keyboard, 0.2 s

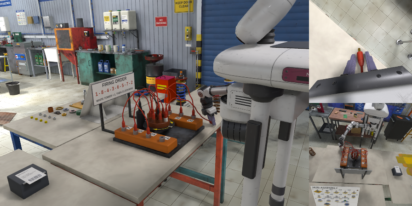R 350 639 1503, 28 95 10, 31 1 -95, 28. Base. Camera 662, -1 31 95, 100 4 0

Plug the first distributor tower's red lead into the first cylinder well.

> x28
